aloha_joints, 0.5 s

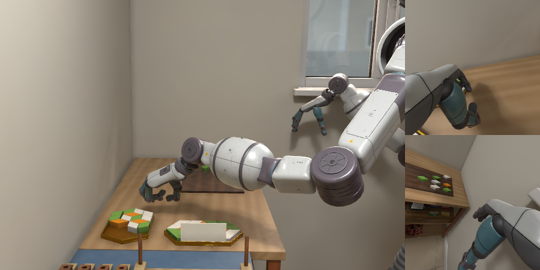R joints 15 26 6 133 25 -98 13, 528 -315 1004, 0 -1 -100, 100 0 0, 119, tips 21 -14 152, 30 130 154, 6 130 155. L joints 23 50 -13 89 33 -54 63, 715 540 864, 25 -29 -93, -75 -66 0, 19, tips 24 -31 133, 25 -86 136, 9 -54 93. Torso joints 553. Base. Camera -196 1636 1384, 55 -81 -20, -83 -56 1
[0.399, 0.879, -0.229, 1.562, 0.573, -0.934, 1.096, 0.16, 0.024, -0.031, 0.133, 0.025, -0.086, 0.136, 0.009, -0.054, 0.093, 0.258, 0.446, 0.099, 2.313, 0.428, -1.717, 0.224, 1.00, 0.021, -0.014, 0.152, 0.030, 0.130, 0.154, 0.006, 0.130, 0.155, 0.553, 0.000, 0.000, 0.000]

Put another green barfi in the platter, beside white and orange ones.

[0.480, 0.651, -0.334, 1.703, 0.214, -1.209, 1.380, 0.16, 0.024, -0.031, 0.133, 0.025, -0.086, 0.136, 0.009, -0.054, 0.092, 0.257, 0.445, 0.100, 2.313, 0.429, -1.715, 0.223, 1.00, 0.021, -0.014, 0.152, 0.030, 0.130, 0.154, 0.006, 0.130, 0.155, 0.553, 0.000, 0.000, 0.000]
